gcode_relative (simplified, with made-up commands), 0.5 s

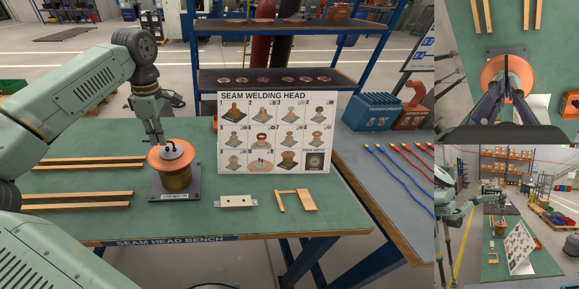R 683 141 197, -1 0 -100, 100 -8 -1, 5. Base. Head -4 40. Camera 241 -5 538, 76 -5 -64, -6 -100 0

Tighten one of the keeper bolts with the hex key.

G91 G1 X6.6 Y-1.2 Z-0.1 A-0.2 B-0.3 C-9.9 S0.0
